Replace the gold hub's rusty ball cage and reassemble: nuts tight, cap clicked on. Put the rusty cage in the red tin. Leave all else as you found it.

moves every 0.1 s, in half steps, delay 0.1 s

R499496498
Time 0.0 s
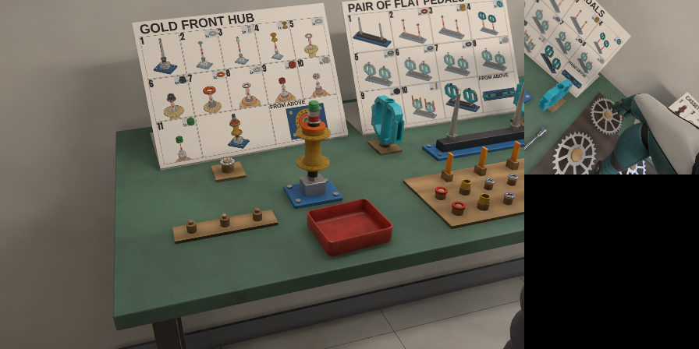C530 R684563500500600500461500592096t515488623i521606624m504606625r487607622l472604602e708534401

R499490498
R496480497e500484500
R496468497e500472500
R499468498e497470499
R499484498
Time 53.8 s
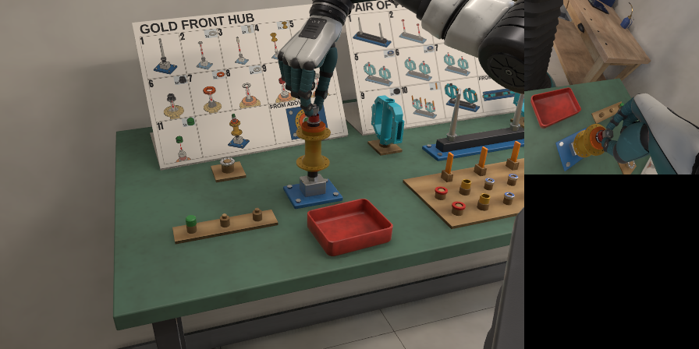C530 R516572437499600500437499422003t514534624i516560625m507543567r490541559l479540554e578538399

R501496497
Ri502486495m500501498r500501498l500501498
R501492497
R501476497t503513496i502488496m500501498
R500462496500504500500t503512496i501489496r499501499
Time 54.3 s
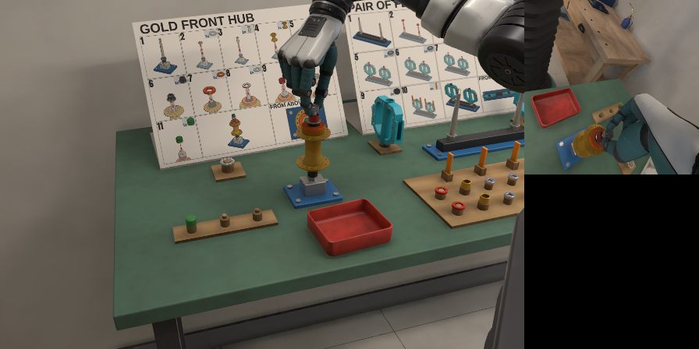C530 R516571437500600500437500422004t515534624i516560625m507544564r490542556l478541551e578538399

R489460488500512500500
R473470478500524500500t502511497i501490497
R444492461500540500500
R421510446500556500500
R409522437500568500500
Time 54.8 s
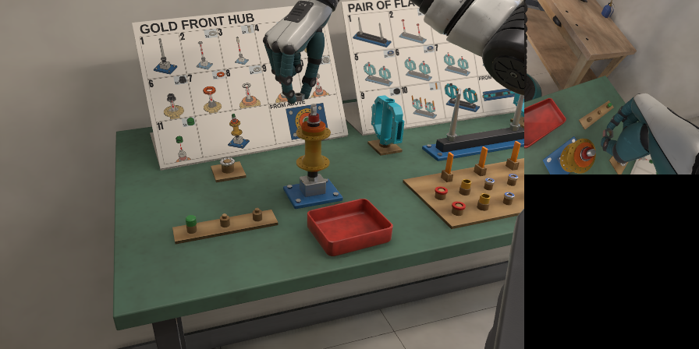C530 R507565432500600500421500439004t516534624i515561625m507545563r489543556l478542551e580539398

R410524438500574500500
R414530443501578502500t502510497
R425538451501578502500
R440552459502578499500
R454570467502576499500
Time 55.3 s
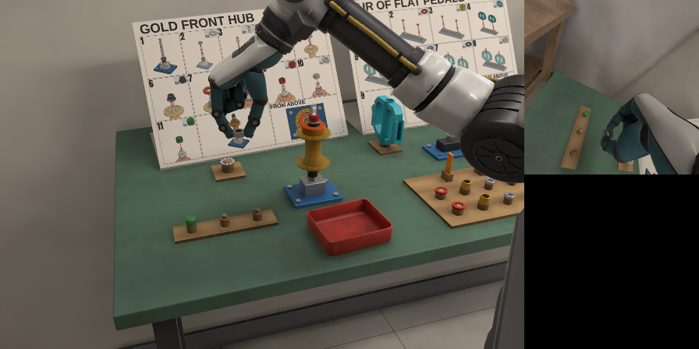C530 R486573419500600499400500497004t516534624i515561625m507545563r489543556l478542551e568558379

R470590477502572499500
R484600486502562499500
R494580492504542498500
R500554496504524498500
R501524497
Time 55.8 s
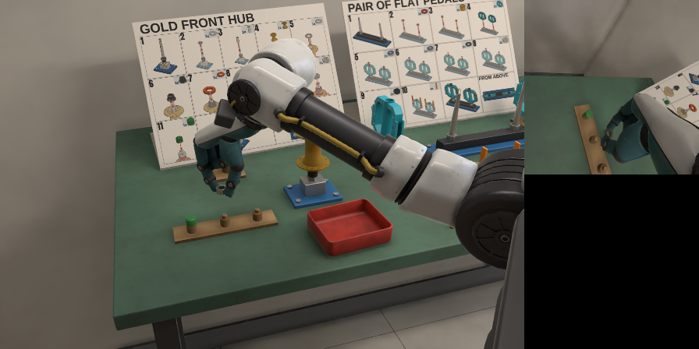C530 R479595413500600499415500553004t516534624i515561625m507545562r489543556l478542551e559568354

hold
Rt500510497
R503498496
R501502497
R501516497
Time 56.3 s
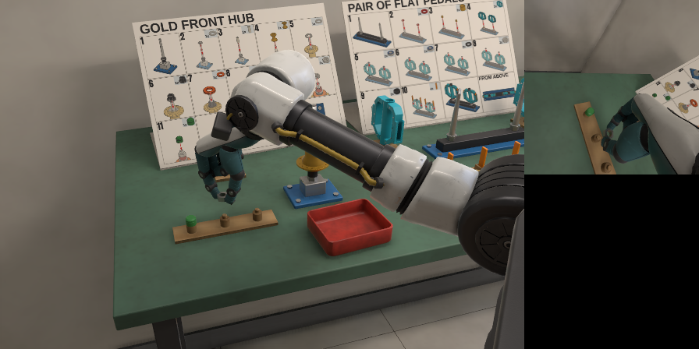C530 R479598413500600500417500556004t515534624i515561625m507545562r489543556l478542551e559569352

R501528497
R501530497
R501526497
R501522497
R501516497
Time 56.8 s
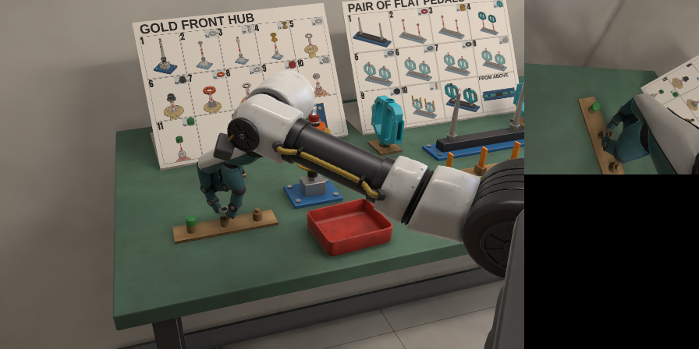C530 R479605414500600500417500556004t515534624i515561625m507545562r489543556l478542551e560569351

R499506498501502502500
hold
R501498497500500500500
hold
Rt501507498i501493498
Rt500502499i500498499
Rt500499500i500501500
Rt500497500i500503500
R501494497t500494500i500505500m500500501r500500501
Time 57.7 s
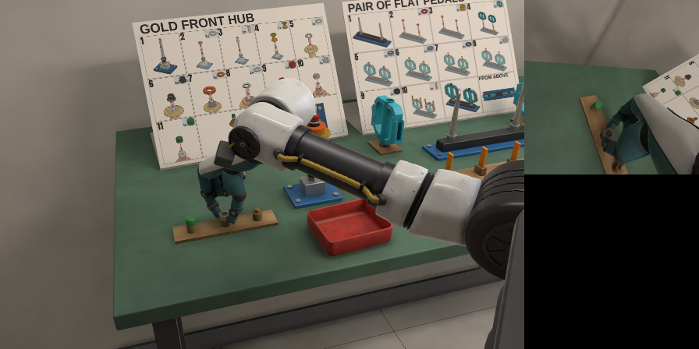C530 R479608413500600500418500557005t515533624i515562625m507545562r489543556l478542551e560569351

R501478497t501491500i500508500m500500502r500499502l500499501
R501458497i500506500m500499507r500498506l501498505
R499436498500506500500t500496500i500503500m500498508r500499504l500499504
R499416498500512500500m500499508r500499506l501499506
R499394498500518500500r500499505
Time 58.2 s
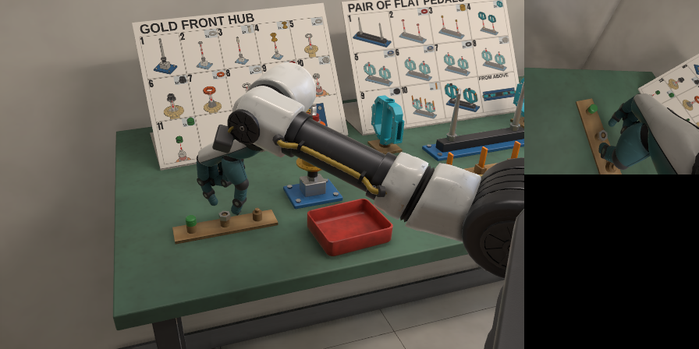C530 R479600414500600500419500558018t515524624i515570625m507543569r490541560l478540554e560569351

R502382499500524500500l501499504
R511376503500530500500m499501502
R524380512499536498500r500500501
R549404529499540498500m500500501
R573430546500540500500
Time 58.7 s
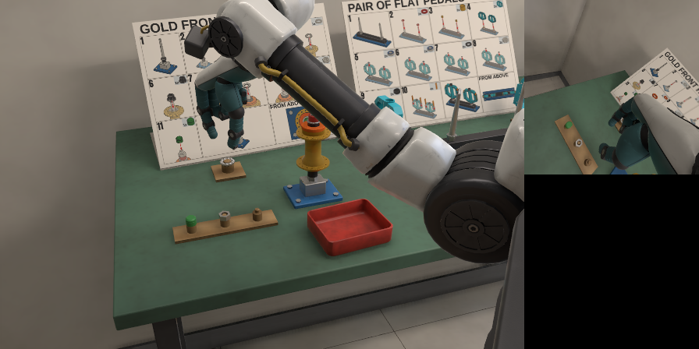C530 R480573414499600500433499574019t515523624i515570625m506544574r490540565l479539559e550564354

R595458557502538499500
R604482561501534497500
R604492561499530498500
R594498555500524500500
R570512540500518500500
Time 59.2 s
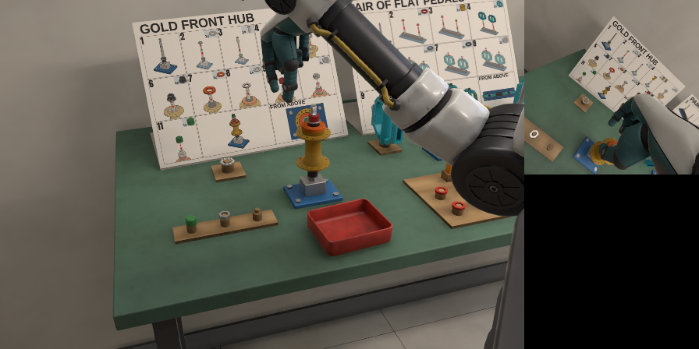C530 R505561430500600500464500593019t515523624i515570625m507543574r490540566l479539559e566562372

R543528523500512500500
R520544508
R504552500
R498546496
R499530498
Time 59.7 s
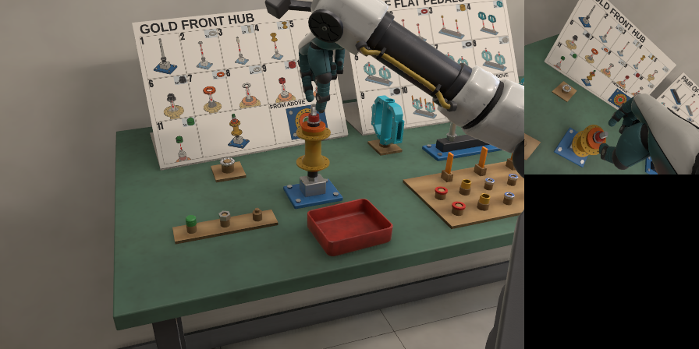C530 R516570437500600500473500596019t515523624i515570625m507543574r490540566l479539559e583561376

R499514498
hold
R499498498
hold
Rt500506500i500493500
Rt500511500i500489500
